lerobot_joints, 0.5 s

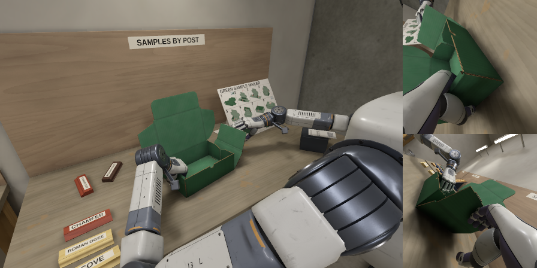R joints 55 44 -59 83 133 -42 -88, 622 -97 81, 36 56 -75, 3 79 61, 62, tips 15 9 124, 21 86 125, 4 85 125, -13 84 122, -28 93 108. L joints 31 47 -24 101 74 -70 -61, 566 258 18, 37 8 -92, -19 98 1, 4, tips 10 -37 123, 20 -55 123, 4 -56 124, -12 -56 122, -27 -56 109. Torso joints 669. Base. Camera -16 465 508, 78 -45 -43, -52 -86 -5
{"right_j1.pos": 54.8, "right_j2.pos": 43.7, "right_j3.pos": -59.5, "right_j4.pos": 83.0, "right_j5.pos": 133.0, "right_j6.pos": -42.0, "right_j7.pos": -88.3, "right_grip.pos": 65, "right_thumb_x.pos": 15.0, "right_thumb_y.pos": 8.9, "right_thumb_z.pos": 124.1, "right_index_x.pos": 20.9, "right_index_y.pos": 86.3, "right_index_z.pos": 125.3, "right_middle_x.pos": 3.7, "right_middle_y.pos": 85.5, "right_middle_z.pos": 125.2, "right_ring_x.pos": -12.7, "right_ring_y.pos": 84.2, "right_ring_z.pos": 122.0, "right_little_x.pos": -27.8, "right_little_y.pos": 92.9, "right_little_z.pos": 107.8, "left_j1.pos": 30.6, "left_j2.pos": 47.1, "left_j3.pos": -24.3, "left_j4.pos": 101.1, "left_j5.pos": 73.9, "left_j6.pos": -70.4, "left_j7.pos": -61.0, "left_grip.pos": 4, "left_thumb_x.pos": 9.5, "left_thumb_y.pos": -36.6, "left_thumb_z.pos": 123.3, "left_index_x.pos": 19.9, "left_index_y.pos": -54.7, "left_index_z.pos": 123.5, "left_middle_x.pos": 4.1, "left_middle_y.pos": -55.7, "left_middle_z.pos": 123.8, "left_ring_x.pos": -12.4, "left_ring_y.pos": -56.2, "left_ring_z.pos": 122.0, "left_little_x.pos": -27.4, "left_little_y.pos": -56.4, "left_little_z.pos": 109.2, "t1.pos": 668.5, "forward.pos": 0.0, "left.pos": 0.0, "turn_left.pos": 0.0}

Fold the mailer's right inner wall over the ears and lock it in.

{"right_j1.pos": 53.4, "right_j2.pos": 31.9, "right_j3.pos": -57.4, "right_j4.pos": 77.7, "right_j5.pos": 138.6, "right_j6.pos": -43.9, "right_j7.pos": -93.9, "right_grip.pos": 56, "right_thumb_x.pos": 14.8, "right_thumb_y.pos": 12.5, "right_thumb_z.pos": 124.2, "right_index_x.pos": 20.9, "right_index_y.pos": 80.9, "right_index_z.pos": 125.1, "right_middle_x.pos": 3.7, "right_middle_y.pos": 81.5, "right_middle_z.pos": 125.0, "right_ring_x.pos": -12.8, "right_ring_y.pos": 81.7, "right_ring_z.pos": 122.0, "right_little_x.pos": -27.7, "right_little_y.pos": 84.1, "right_little_z.pos": 109.0, "left_j1.pos": 30.4, "left_j2.pos": 46.5, "left_j3.pos": -24.8, "left_j4.pos": 99.5, "left_j5.pos": 74.1, "left_j6.pos": -70.3, "left_j7.pos": -61.7, "left_grip.pos": 0, "left_thumb_x.pos": 17.8, "left_thumb_y.pos": -63.6, "left_thumb_z.pos": 112.0, "left_index_x.pos": 19.9, "left_index_y.pos": -45.4, "left_index_z.pos": 119.9, "left_middle_x.pos": 4.4, "left_middle_y.pos": -50.0, "left_middle_z.pos": 122.0, "left_ring_x.pos": -11.8, "left_ring_y.pos": -51.5, "left_ring_z.pos": 120.4, "left_little_x.pos": -27.1, "left_little_y.pos": -54.8, "left_little_z.pos": 108.8, "t1.pos": 667.5, "forward.pos": 0.0, "left.pos": -0.1, "turn_left.pos": 0.0}
